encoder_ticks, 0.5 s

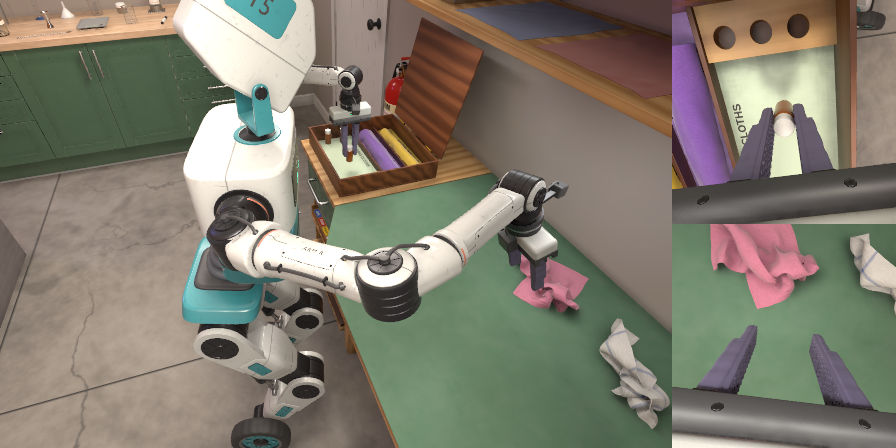R joints 105 38 -97 76 -87 75 -157, 637 -218 159, 35 11 -93, 28 -96 0, 63. L joints 77 98 -71 126 95 -94 -46, 299 429 80, 0 1 -100, -96 -28 0, 23. Torso joints 279. Base. Camera 215 -790 812, 2 75 -66, 100 -4 -1
3244,2476,946,2913,1058,2901,257,63,2928,3167,1239,3479,3128,975,1526,23,279,0,0,2048

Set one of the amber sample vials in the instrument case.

3244,2476,946,2914,1058,2901,258,63,2921,2996,1265,3495,3112,940,1706,19,279,0,0,2048
